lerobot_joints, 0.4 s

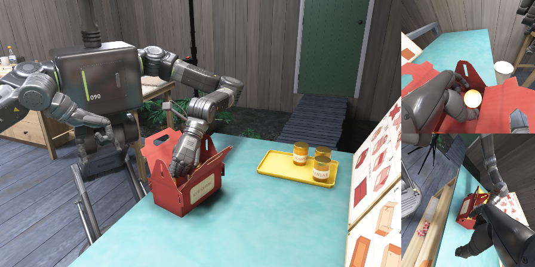R joints 65 47 -46 117 96 -80 -44, 407 -121 191, 25 5 -97, -20 98 0, 57, tips 15 -2 124, 15 96 126, 7 44 74, -10 41 66, -21 39 60. L joints 66 41 -70 103 78 -51 31, 474 40 89, -26 -39 -89, -84 54 0, 39, tips 16 -9 124, 16 -81 125, 6 -45 63, -10 -43 56, -22 -41 51. Torso joints 268. Base. Camera 1172 -270 554, -78 48 -40, 54 84 -5
{"right_j1.pos": 64.9, "right_j2.pos": 47.3, "right_j3.pos": -46.2, "right_j4.pos": 116.6, "right_j5.pos": 95.9, "right_j6.pos": -80.4, "right_j7.pos": -44.3, "right_grip.pos": 59, "right_thumb_x.pos": 14.8, "right_thumb_y.pos": -2.3, "right_thumb_z.pos": 124.5, "right_index_x.pos": 14.9, "right_index_y.pos": 95.6, "right_index_z.pos": 125.9, "right_middle_x.pos": 6.5, "right_middle_y.pos": 43.9, "right_middle_z.pos": 74.0, "right_ring_x.pos": -9.9, "right_ring_y.pos": 40.6, "right_ring_z.pos": 65.6, "right_little_x.pos": -21.0, "right_little_y.pos": 39.0, "right_little_z.pos": 59.8, "left_j1.pos": 66.0, "left_j2.pos": 41.4, "left_j3.pos": -69.6, "left_j4.pos": 102.7, "left_j5.pos": 77.6, "left_j6.pos": -51.4, "left_j7.pos": 31.0, "left_grip.pos": 41, "left_thumb_x.pos": 15.7, "left_thumb_y.pos": -9.1, "left_thumb_z.pos": 124.3, "left_index_x.pos": 15.8, "left_index_y.pos": -81.4, "left_index_z.pos": 125.4, "left_middle_x.pos": 6.4, "left_middle_y.pos": -45.3, "left_middle_z.pos": 62.5, "left_ring_x.pos": -10.0, "left_ring_y.pos": -43.0, "left_ring_z.pos": 56.2, "left_little_x.pos": -21.9, "left_little_y.pos": -41.5, "left_little_z.pos": 50.8, "t1.pos": 268.3, "forward.pos": 0.0, "left.pos": 0.0, "turn_left.pos": 0.0}

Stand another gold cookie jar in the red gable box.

{"right_j1.pos": 64.9, "right_j2.pos": 47.3, "right_j3.pos": -46.2, "right_j4.pos": 116.6, "right_j5.pos": 95.9, "right_j6.pos": -80.4, "right_j7.pos": -44.2, "right_grip.pos": 60, "right_thumb_x.pos": 14.9, "right_thumb_y.pos": -2.3, "right_thumb_z.pos": 124.7, "right_index_x.pos": 14.9, "right_index_y.pos": 95.5, "right_index_z.pos": 125.9, "right_middle_x.pos": 6.1, "right_middle_y.pos": 43.9, "right_middle_z.pos": 73.5, "right_ring_x.pos": -9.9, "right_ring_y.pos": 40.7, "right_ring_z.pos": 65.4, "right_little_x.pos": -21.5, "right_little_y.pos": 39.4, "right_little_z.pos": 59.5, "left_j1.pos": 76.1, "left_j2.pos": 47.6, "left_j3.pos": -62.9, "left_j4.pos": 106.3, "left_j5.pos": 87.5, "left_j6.pos": -64.0, "left_j7.pos": 28.9, "left_grip.pos": 37, "left_thumb_x.pos": 15.1, "left_thumb_y.pos": -11.6, "left_thumb_z.pos": 124.3, "left_index_x.pos": 14.8, "left_index_y.pos": -81.3, "left_index_z.pos": 125.5, "left_middle_x.pos": 6.4, "left_middle_y.pos": -43.3, "left_middle_z.pos": 69.7, "left_ring_x.pos": -10.0, "left_ring_y.pos": -40.0, "left_ring_z.pos": 60.4, "left_little_x.pos": -21.9, "left_little_y.pos": -40.5, "left_little_z.pos": 54.8, "t1.pos": 268.4, "forward.pos": 0.0, "left.pos": 0.0, "turn_left.pos": 0.0}
